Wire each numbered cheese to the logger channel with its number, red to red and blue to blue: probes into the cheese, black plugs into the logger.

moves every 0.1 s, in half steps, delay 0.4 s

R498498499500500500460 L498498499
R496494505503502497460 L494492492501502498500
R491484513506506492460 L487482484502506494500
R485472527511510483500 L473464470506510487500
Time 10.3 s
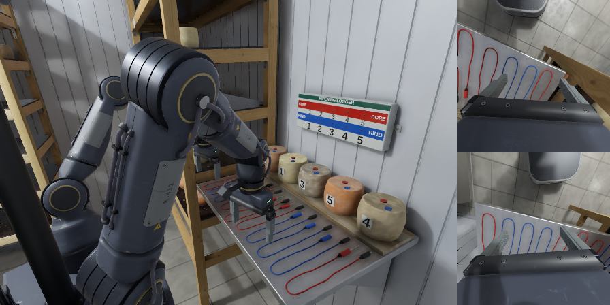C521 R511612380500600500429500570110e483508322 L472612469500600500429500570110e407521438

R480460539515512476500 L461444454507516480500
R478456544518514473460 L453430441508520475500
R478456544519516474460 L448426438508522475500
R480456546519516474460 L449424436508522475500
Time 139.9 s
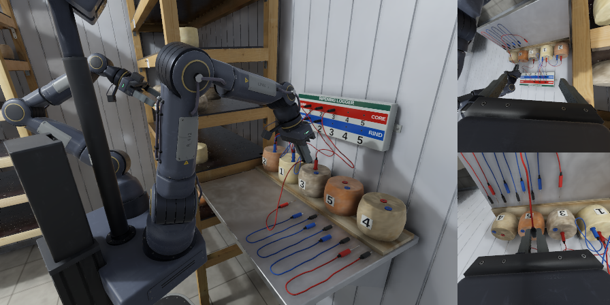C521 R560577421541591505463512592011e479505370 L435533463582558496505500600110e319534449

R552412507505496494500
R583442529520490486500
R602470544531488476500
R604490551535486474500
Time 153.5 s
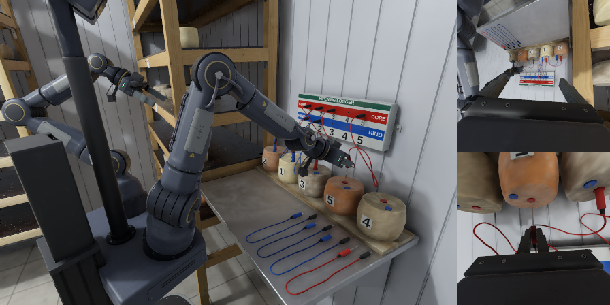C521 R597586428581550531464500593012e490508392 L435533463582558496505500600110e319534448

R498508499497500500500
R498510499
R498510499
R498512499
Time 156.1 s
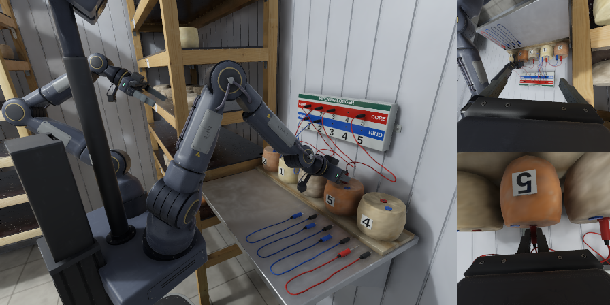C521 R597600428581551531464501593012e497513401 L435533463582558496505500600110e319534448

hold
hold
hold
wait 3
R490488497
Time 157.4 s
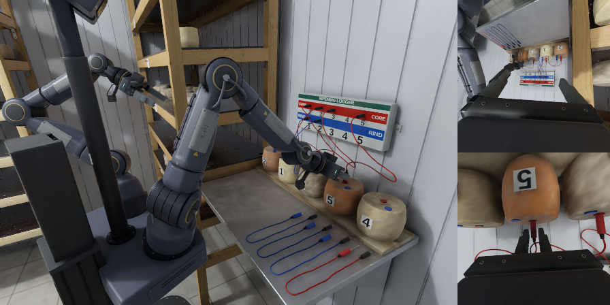C521 R594596427581551530464501593019e494511399 L435533464582558496505500600110e319534448

R469426490492502509500
R474418491490502512500
R473410488487504515500e446494480
R470400485486504517500e448496493
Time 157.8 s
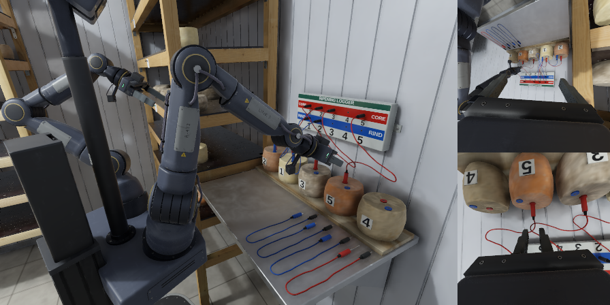C521 R585581424579553530464502593022e480505386 L435533463582558496505500600110e319534448

R469396487486504517500e457498501
R469394487484504518500e472498502
R480402493486502517500
R496416502490500515500
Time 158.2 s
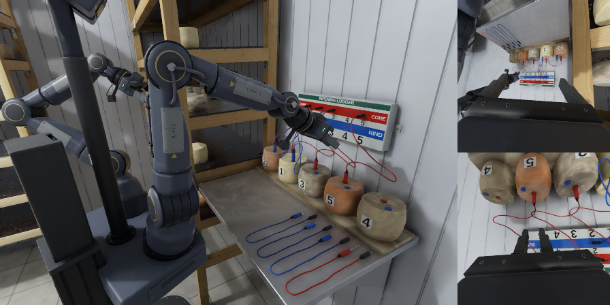C521 R579564421575562524466505594022e468502380 L435533463582558496505500600110e319534449

R521446512497498510500
R543478521503494503500
R556502527508492499500
R556512529511492496500
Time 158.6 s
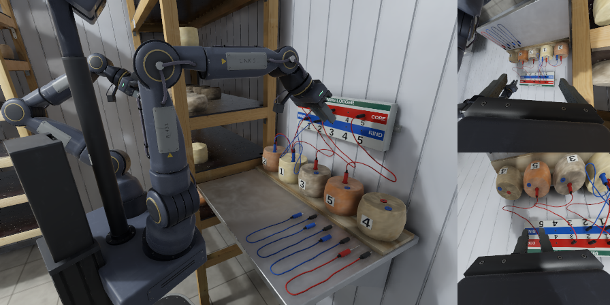C521 R573544420566573516466510593022e462502379 L435533463582557496505500600110e319534448

R556514529511492496500
R555514531510492495500
R550512527508494496500
R539510522508494496500
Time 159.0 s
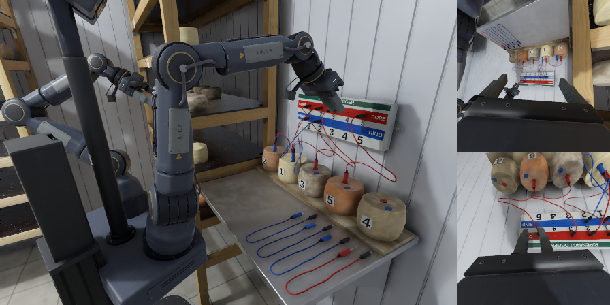C521 R582540424563575521462507592022e472503380 L435533463582557496505500600110e319534448

R522506514
hold
hold
R498498499
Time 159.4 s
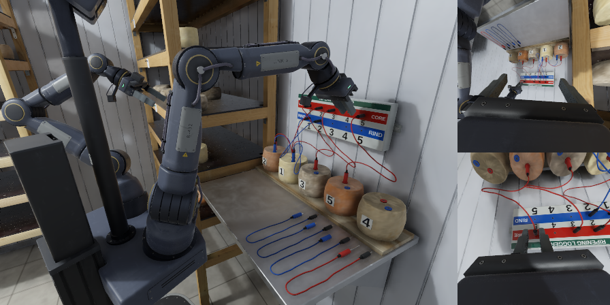C521 R593543430564572528458502591022e481505387 L435533463582558496505500600110e319534448

hold
R504504501
R509510505
R516518509502500501500
R521522510
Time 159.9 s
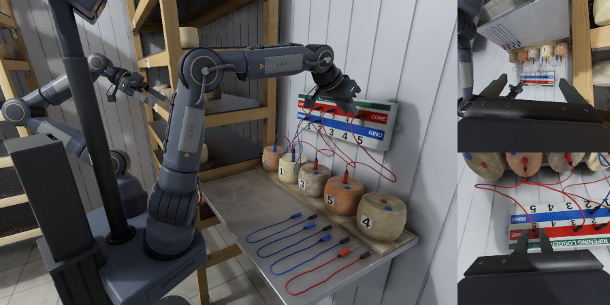C521 R595544432564571530456501590022e483506388 L435533463582558496505500600110e319534448

R519522508
R516518509
R510510503
R504504501
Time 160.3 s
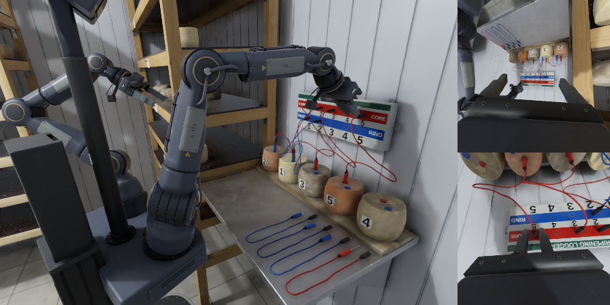C521 R597546433564571531456500590022e485506390 L435533463582558496505500600110e319534448

hold
R498498499500500500478
hold
hold
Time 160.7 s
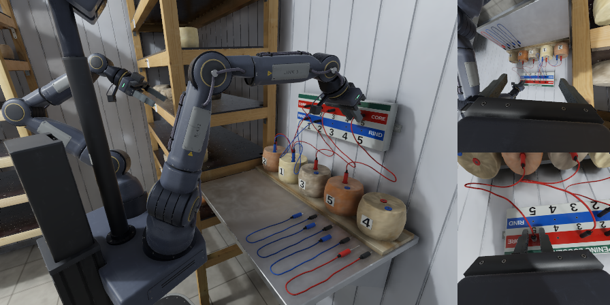C521 R601550434563571531456500590022e488508394 L435533464582558496505500600110e319534448

hold
hold
hold
hold
hold
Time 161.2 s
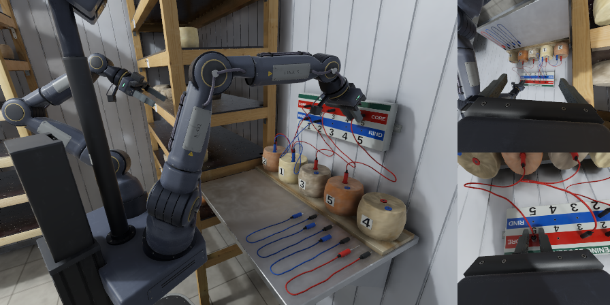C521 R601550434563571531456500590013e489508394 L435533463582558496505500600110e319534448

hold
hold
R499498502
R499496502
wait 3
R509496505503498497500
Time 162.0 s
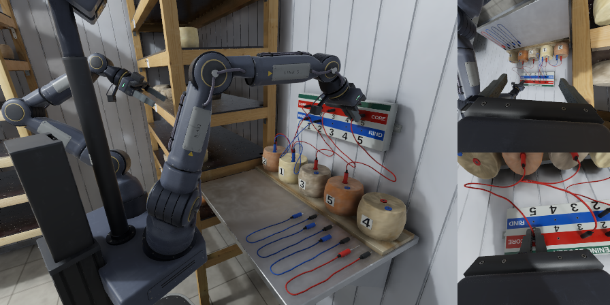C521 R601550434563571531457500590006e489508394 L435533463582558496505500600110e319534448

R518494510502498494500
R527494515504500493500
R536492520
R536492520505500491500
R534492518503500490500
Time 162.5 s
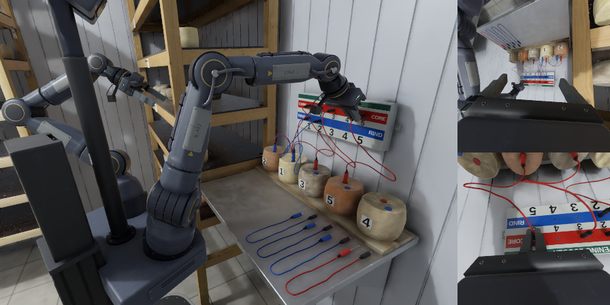C521 R601550434563571531456500590006e489508394 L435533463582558496505500600110e319534448

R524494512503500490500
R510496506502500494500
R500498503503500497500
R494500500501500498500
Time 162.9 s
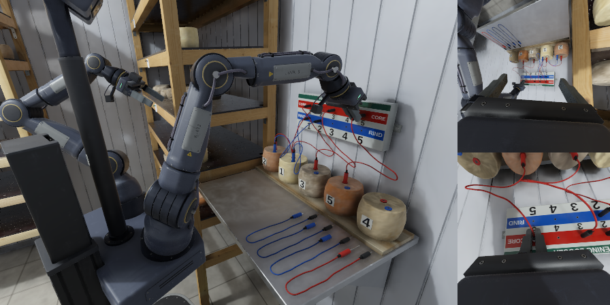C521 R601550434563572531456500590006e491509396 L433532463582557496505500600110e319534449

R493500499
R494500500500498500500
hold
hold
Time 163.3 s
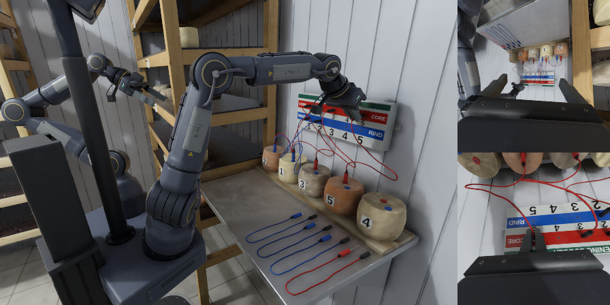C521 R601550434564571531457500590006e489508394 L435533463582558496505500600110e320534449

R494498500500500500512
hold
hold
R494498498
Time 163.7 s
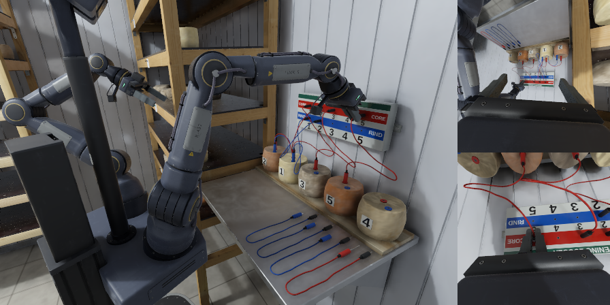C521 R601550435564570531456500590006e489508393 L435533463582558496505500600110e320534448

hold
hold
hold
R498500499
